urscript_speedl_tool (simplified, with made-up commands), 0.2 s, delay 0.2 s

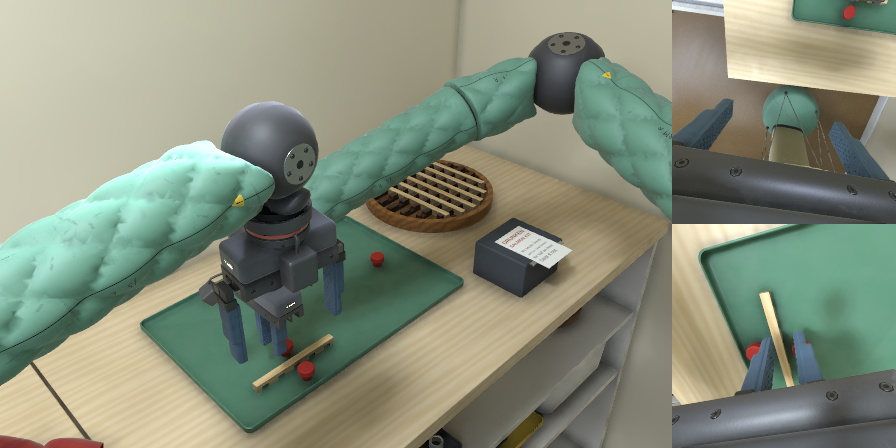R -125 703 761, 0 100 0, -68 0 74, 23. L -70 472 537, 0 100 0, 81 0 59, 110. Camera 769, -2 54 84, 100 4 0

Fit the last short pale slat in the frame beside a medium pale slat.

right: speedl(in_tool([0.001, -0.015, 0.021, 0.00, 0.00, 0.00]), a=5)
right: rq_move(202)
left: speedl(in_tool([0.000, 0.000, 0.000, 0.00, 0.00, 0.00]), a=5)
left: rq_move(0)
